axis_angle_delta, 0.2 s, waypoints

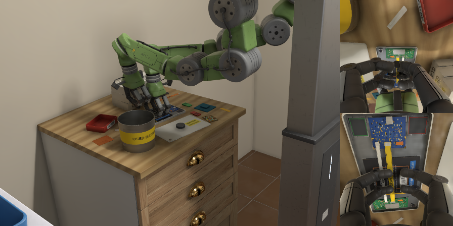R 505 128 901, -6 1 -100, -99 13 7, 13, tips 19 -14 129, 18 15 130, -18 15 130, -18 -14 129. L 520 215 972, -2 -13 -99, 99 -14 0, 0, tips 0 0 147, 18 -11 108, -18 -11 108, -18 11 108. Base. Camera -632 1230 1628, 63 -65 -41, -74 -67 -6

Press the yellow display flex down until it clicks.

right position: -0.1 -0.1 -0.9; rotation: -0.31 0.95 0.06 0.3; gripper: 1.4; thumb: 0.0 -0.1 0.1; index: 0.0 -0.1 0.0; middle: 0.0 0.0 0.0; ring: 0.0 -0.1 0.1
left position: 0.0 0.0 0.0; thumb: 0.0 0.0 0.0; index: 0.0 -0.1 0.1; middle: 0.0 0.0 0.0; ring: 0.0 0.0 0.0
base: 0.0 0.0 0.0
